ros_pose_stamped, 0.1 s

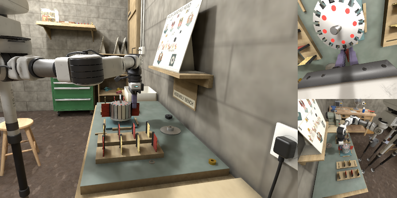R 709 118 124, 0 0 -100, -6 100 0, 13. Base. Camera 632 -762 377, 17 96 -24, 99 -16 3
pose: {position: {x: 0.7092, y: 0.1181, z: 0.1240}, orientation: {x: -0.030, y: 1.000, z: -0.001, w: 0.001}}
gripper: {position: 0.0130}
base: {forward: 0.0000, left: 0.0000, turn_left: 0.000}

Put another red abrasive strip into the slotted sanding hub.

pose: {position: {x: 0.7093, y: 0.1179, z: 0.1236}, orientation: {x: -0.030, y: 1.000, z: -0.001, w: 0.002}}
gripper: {position: 0.0171}
base: {forward: -0.0001, left: 0.0000, turn_left: 0.000}
